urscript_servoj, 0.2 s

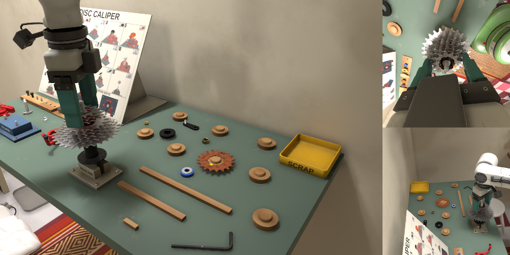R joints -104 70 104 121 -66 -89 28, 580 205 147, 0 0 -100, -74 -67 0, 70. Torso joints 544. Base. Camera 363 -317 395, 60 63 -48, 71 -70 -2
servoj([-1.8158, 1.2221, 1.8158, 2.1109, -1.1480, -1.5530, 0.4939])
rq_move(64)
set_torso([0.544])
set_base([0.000, 0.000, 0.0000])

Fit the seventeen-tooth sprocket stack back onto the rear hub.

servoj([-1.8160, 1.2207, 1.8174, 2.1086, -1.1462, -1.5513, 0.4957])
rq_move(91)
